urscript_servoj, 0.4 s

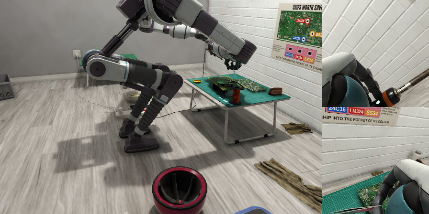R joints 104 8 -87 92 17 -105 136, 792 146 364, 28 16 -95, 61 -79 4, 0, tips 24 48 133, 29 65 135, 9 55 79. L joints 70 68 -37 101 20 -48 44, 844 549 425, 23 30 -92, -97 -2 -25, 17, tips 22 -39 154, 32 -76 153, 5 -76 151. Torso joints 58. Base. Camera -276 -1387 843, 28 88 -39, 95 -31 -2
servoj([1.8121, 0.1471, -1.5201, 1.6116, 0.2936, -1.8370, 2.3820]) # right
rq_move(255) # right
set_thumb([0.024, 0.048, 0.133]) # right
set_index([0.029, 0.065, 0.135]) # right
set_middle([0.009, 0.055, 0.079]) # right
servoj([1.2279, 1.1863, -0.6511, 1.7705, 0.3499, -0.8423, 0.7615]) # left
rq_move(219) # left
set_thumb([0.022, -0.039, 0.154]) # left
set_index([0.032, -0.076, 0.153]) # left
set_middle([0.005, -0.076, 0.151]) # left
set_torso([0.058])
set_base([0.000, 0.000, 0.0000])

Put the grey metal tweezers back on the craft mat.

servoj([1.7810, -0.0063, -1.4565, 1.3963, 0.2794, -1.9585, 2.5589]) # right
rq_move(254) # right
set_thumb([0.026, 0.056, 0.129]) # right
set_index([0.030, 0.058, 0.131]) # right
servoj([1.2276, 1.1885, -0.6501, 1.7728, 0.3513, -0.8417, 0.7621]) # left
rq_move(251) # left
set_thumb([0.023, -0.056, 0.149]) # left
set_index([0.031, -0.068, 0.150]) # left
set_middle([0.006, -0.070, 0.149]) # left
set_base([0.000, 0.000, 0.0001])
